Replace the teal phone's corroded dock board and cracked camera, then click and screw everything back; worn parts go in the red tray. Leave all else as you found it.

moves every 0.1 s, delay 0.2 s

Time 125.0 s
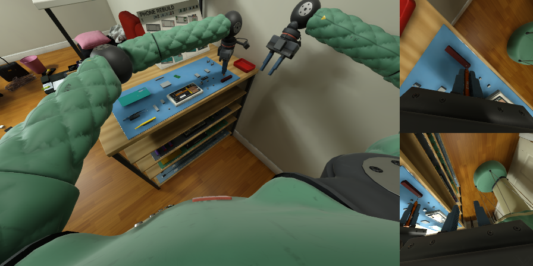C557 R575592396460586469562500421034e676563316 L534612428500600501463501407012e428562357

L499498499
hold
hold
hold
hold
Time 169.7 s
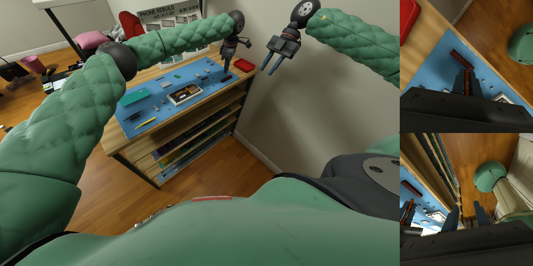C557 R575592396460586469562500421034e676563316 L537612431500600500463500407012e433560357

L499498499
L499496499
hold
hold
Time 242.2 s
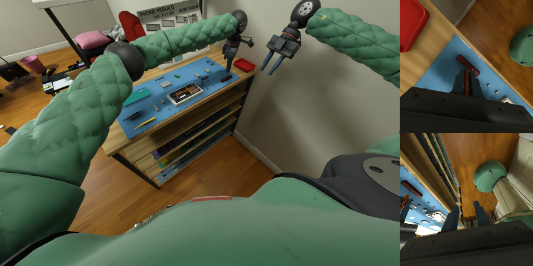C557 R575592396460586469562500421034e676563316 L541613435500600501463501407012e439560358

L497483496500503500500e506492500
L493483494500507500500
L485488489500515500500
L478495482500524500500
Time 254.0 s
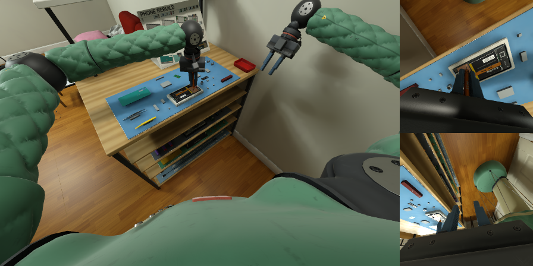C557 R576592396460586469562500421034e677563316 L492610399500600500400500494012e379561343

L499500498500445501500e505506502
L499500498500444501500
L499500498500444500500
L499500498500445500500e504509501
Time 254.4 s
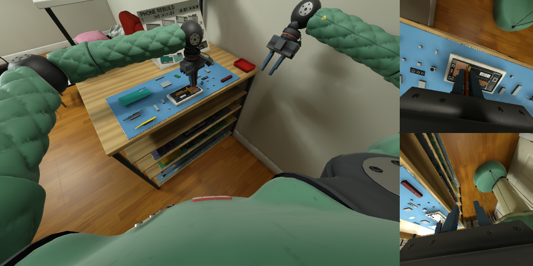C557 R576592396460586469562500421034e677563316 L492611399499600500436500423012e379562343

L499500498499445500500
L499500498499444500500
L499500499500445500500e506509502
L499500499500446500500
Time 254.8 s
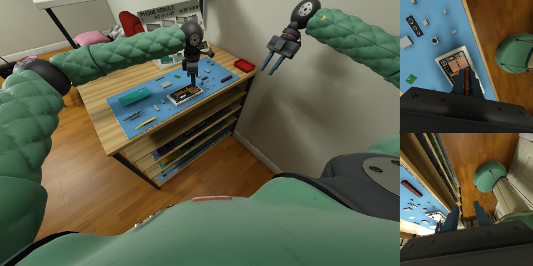C557 R576592396460586469562500421034e677563316 L492611399500600500514500401012e379565343

L499500499500445500500e506507502
L500500498500445500500
L500500498500445500500
L500500498500445500500e505510501
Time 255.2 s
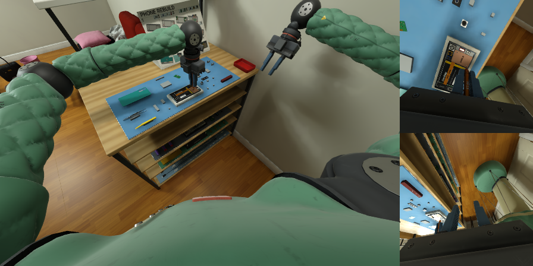C557 R576592396460586469562500421034e677563316 L492611399500600500582500443012e379567343

L500500499499444500500
L500500499499444500500e505510501
L500500499500444500500
L500500499501445500500
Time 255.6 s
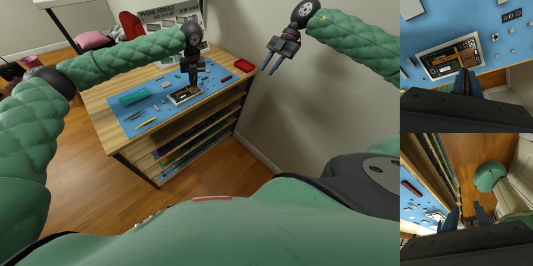C557 R576592396460586469562500421034e677563316 L492611399500600499598500522012e380571342

L499500499500445500500e506510501
L499500499500445500500
L500500499500444500500
L500500498500447500500e506510501
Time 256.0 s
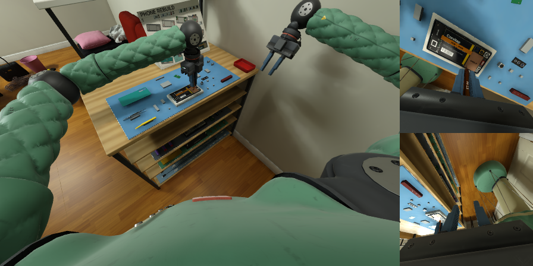C557 R576592396460586469562500421034e677563316 L492611399500600499550500587012e381574342

L500500499500461500500
L499500499500477500500
L499500499500489500500
hold
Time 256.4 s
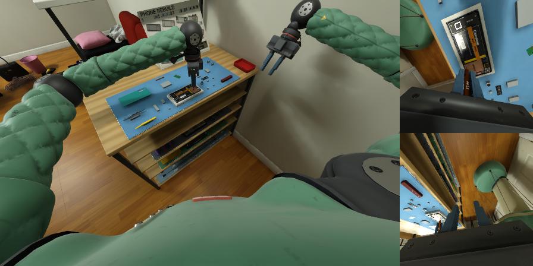C557 R576592396460586469562500421034e677563316 L493611399500600500486500599012e381577342

hold
L500498498501504500500
L500497498501511500500
L499497499500529500500
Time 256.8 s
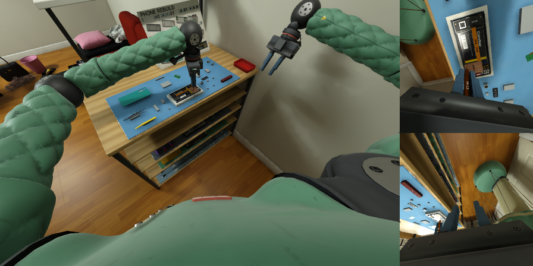C557 R576592396460586469562500421034e677563316 L492611399500600500480500598012e381578342

L499497499500546500500
L500497498500554500500e502490503
L500498498500554500500
L499498499500554499500
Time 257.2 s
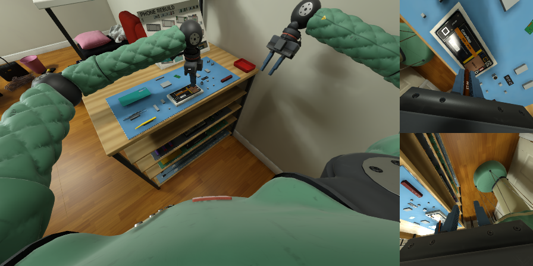C557 R576592396460586469562500421034e677563316 L493610399500600500531500595012e381576342

L499499499500555499500
L499498499500555500500e503491503
L499498498500555500500
L499498499500555500500
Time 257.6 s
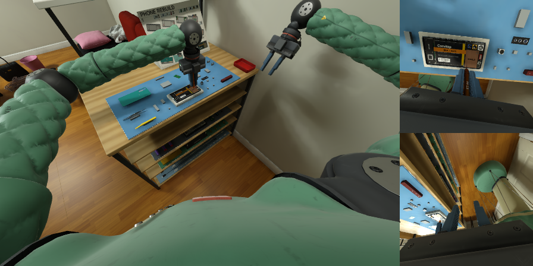C557 R576592396460586469562500421034e677563316 L493610398501600500591499542012e380572342

L499499499500555500500
L499498499500555500500e502493502
L499499499500555499500
L499498499501555499500
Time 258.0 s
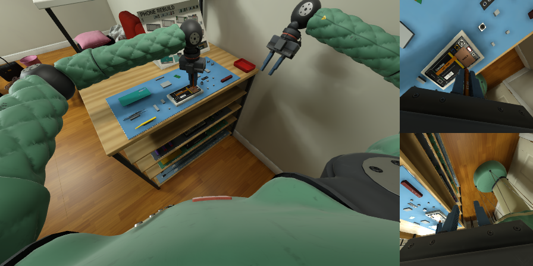C557 R576592396460586469562500421034e677563316 L492610399500600499592500462012e380569343

L499498499501554500500
L499498499500555500500e505495503
L500499499500555500500
L500499499500555500500
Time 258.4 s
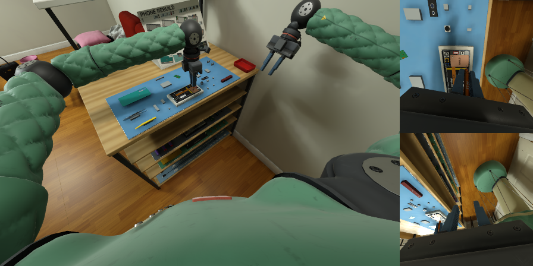C557 R576592396460586469562500421034e677563316 L492610399500600499534499406012e379566343

L499498499500555500500e505496503
L499498499500555499500
L499498499501555499500
L499499499501555500500e503495502
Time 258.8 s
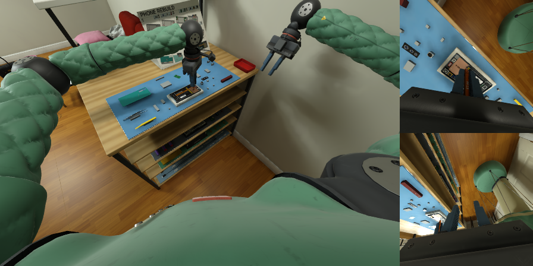C557 R576592396460586469562500421034e677563316 L492610399499600499455499411012e379564343

L500498499500555500500
L500498499500556500500
L500498499500555499500
L499498499500556499500e504499502
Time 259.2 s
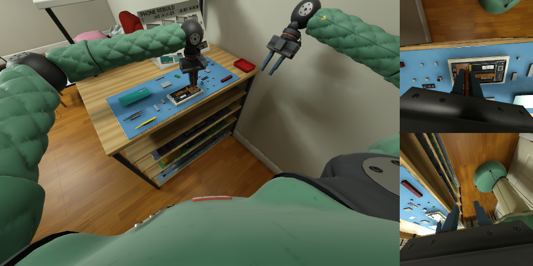C557 R576592396460586469562500421034e677563316 L492610399499600499404499473012e379561343

L499498499500556499500
L500498498501556500500
L500499498501552500500e504499502
L499498499500536500500
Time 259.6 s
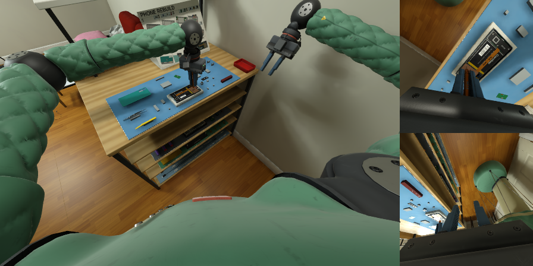C557 R576592396460586469562500421034e677563316 L492610399500600500415500553012e379560343

L499498499500517500500
L499499498500507500500
hold
hold
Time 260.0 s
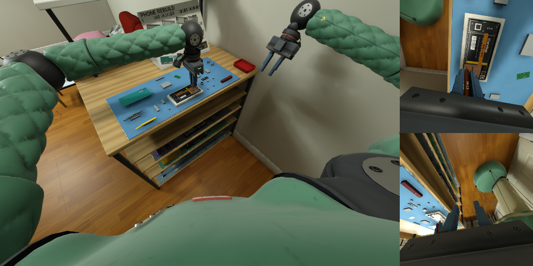C557 R576593396460586469562500421034e677563316 L492611399500600500447500585012e379559343

hold
L500500499500499499500
L500502500500494499500
L499501500500476500500
L499500499500456500500e506503503
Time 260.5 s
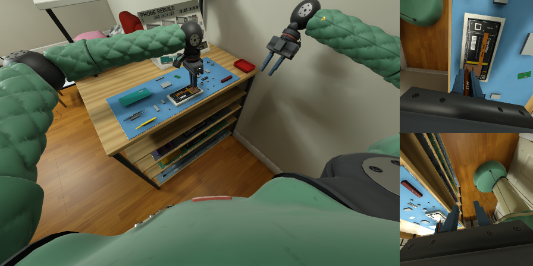C557 R576593396460586469562500421034e677563316 L493611399500600500446500584012e379560343

L499500499500447500500
L499500499500444501500
L499500499500445501500
L499500499500444500500e505506502
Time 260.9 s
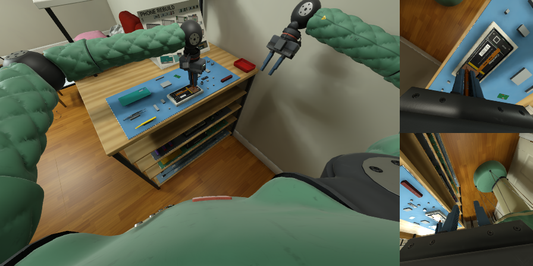C557 R576592396460586469562500421034e677563316 L492610399500600500407500536012e379560343

L499500499501445500500
L499500498500445500500
L499500498500445500500
L499500498500444500500e506508502
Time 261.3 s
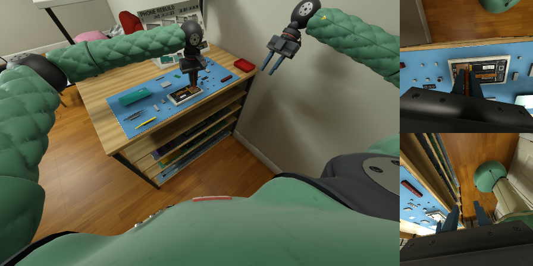C557 R576592396460586469562500421034e677563316 L492611399500600500410500456012e379561343

L499500498500444500500
L499500498500444500500e506508502
L500500499499444500500
L500500499499445500500e505506502
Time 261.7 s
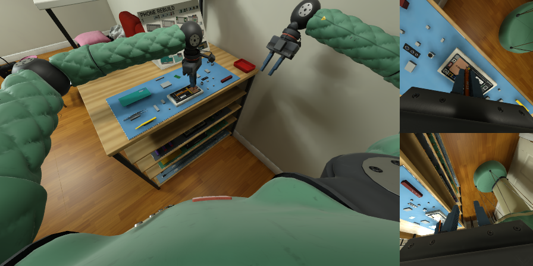C557 R576593396460586469562500421034e677563316 L492611399500600501473501404012e379565343

L500500498500445500500
L500500498500445500500
L500500498500444500500
L500500499500444500500
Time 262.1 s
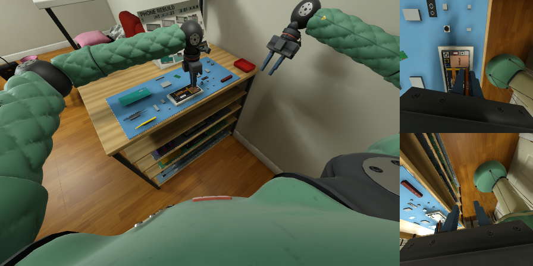C557 R576592396460586469562500421034e677563316 L492611399500600500552500414012e379566343

L500500499500444500500e505509501
L500500499500444500500
L500500498500445500500
L500500498500444500500e505510501
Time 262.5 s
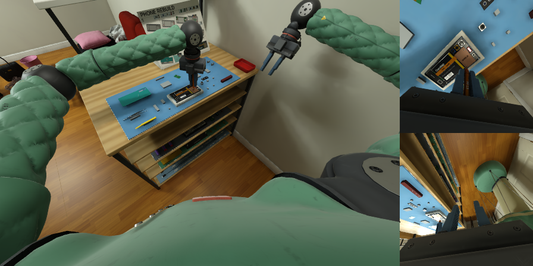C557 R576592396460586469562500421034e677563316 L492611399500600499598500481012e380570343

L500500499500446499500
L500500499500446500500
L500500499500445500500
L500500499501444500500e505512500
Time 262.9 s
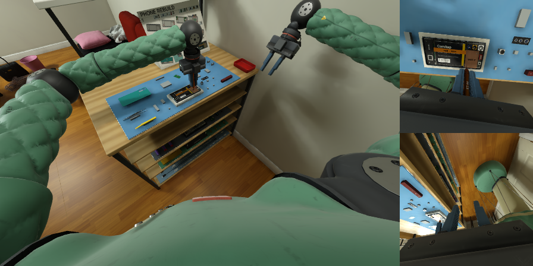C557 R576592396460586469562500421034e677563316 L492611399500600499581500559012e380573342

L500500499501445500500
L500500499500447500500
L500500499500461499500e504509500
L499500499500476499500
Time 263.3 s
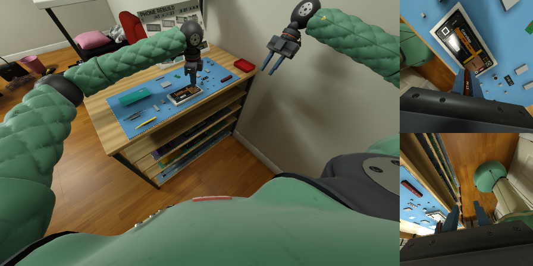C557 R576592396460586469562500421034e677563316 L493611399500600500511500599012e382577342

L499500499500489500500
hold
hold
L499499498501504500500
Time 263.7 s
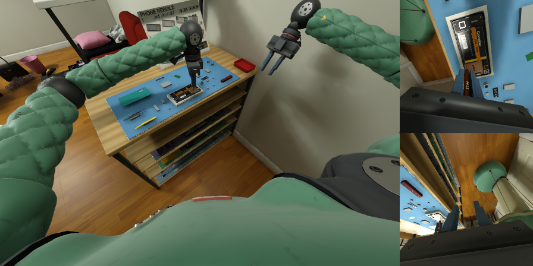C557 R576592396460586469562500421034e677563316 L493611399500600500480500598012e382579342

L499497498501511500500
L499497499500529500500
L500497499500546500500
L500498498500554499500e502490503
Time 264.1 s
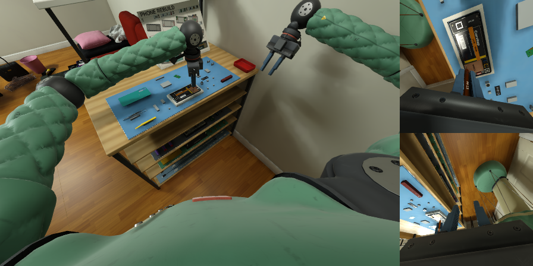C557 R576592396460586469562500421034e677563316 L492610399500600500492500600012e382579342

L500498498500555499500
L499498499500556500500
L499498499500554500500
L499498499500554500500
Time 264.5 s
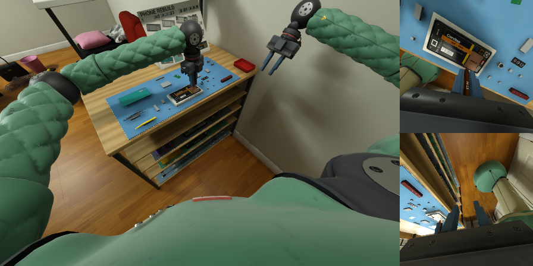C557 R576592396460586469562500421034e677563316 L493610399501600500567500575012e381574342

L499499498500555500500e503492503
L499498498500555500500
L499497499500554500500
L499498499500555500500e505495503
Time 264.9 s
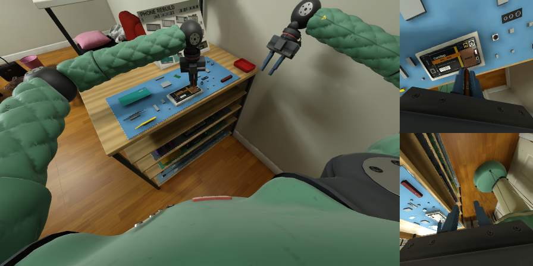C557 R576592396460586469562500421034e677563316 L492610398500600500600500502012e380571342

L499499499500555500500
L499499499500556500500
L499499499500554499500e503496502
L500498499500555499500
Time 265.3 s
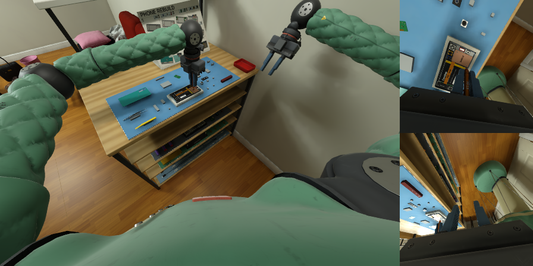C557 R576592396460586469562500421034e677563316 L492610398500600499569500428012e380568343

L499498499500555500500
L499499499500555500500e505496503
L499498499500555500500
L500498499501555500500
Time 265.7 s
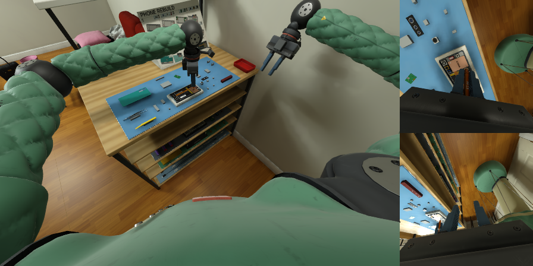C557 R576592396460586469562500421034e677563316 L492611399500600499494499400012e380566343

L500498499501556499500e503496502
L500498499500556499500
L499498499500555500500
L499499499500555500500
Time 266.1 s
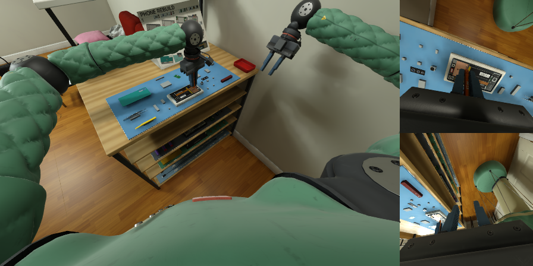C557 R576592396460586469562500421034e677563316 L492610399500600500422500437012e379563343

L499498499500555500500e504498502
L500498499500554500500
L500498499500556499500e503496502
L500499498500556499500
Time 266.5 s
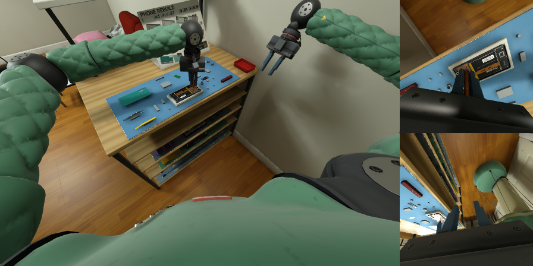C557 R576592396460586469562500421034e677563316 L492611399499600500401499514012e379562343

L499498499500552500500
L499498499500535500500
L499499498500518499500
hold
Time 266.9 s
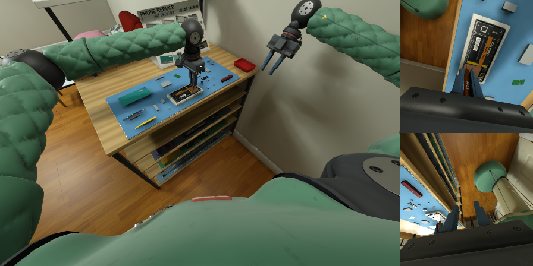C557 R576592396460586469562500421034e677563316 L493610399500600500440500580012e379559343

L499498499500502500500
hold
hold
L500501499501498500500
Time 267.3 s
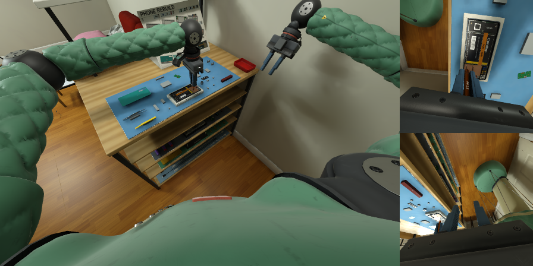C557 R576592396460586469562500421034e677563316 L493610399500600500448500586012e379559343

L500502499501494500500
L499501499500476500500e505504502
L499500499500456500500
L499501499500447500500e505506502
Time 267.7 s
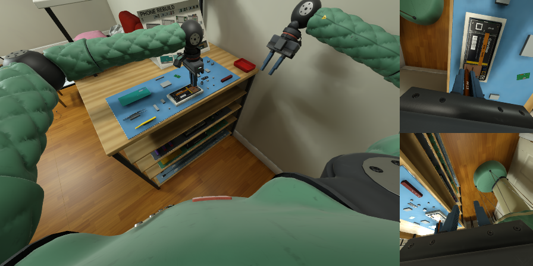C557 R576592396460586469562500421034e677563316 L493610399500600500441500581012e379560343

L499500498500444500500
L499500498500443500500
L499501498499444500500e505507502
L499501499499445500500
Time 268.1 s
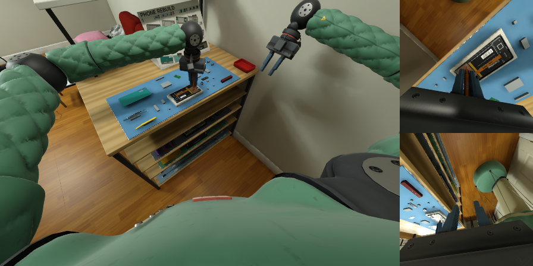C557 R576592396460586469562500421034e677563316 L492611399500600501401500515012e379561343

L499501498500444500500
L499501498500445500500
L499501498500444500500e505506502
L499501498499444500500
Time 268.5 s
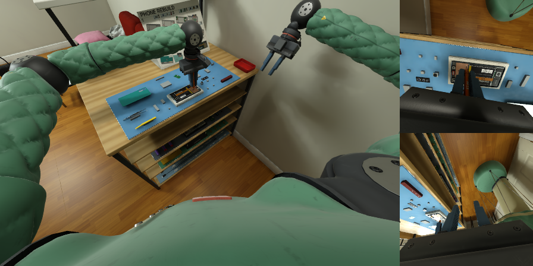C557 R576592396460586469562500421034e677563316 L492611399500600500422500438012e379563343

L500501498499445500500
L500501498499445500500
L500501498500444500500e506508502
L500501498500445500500
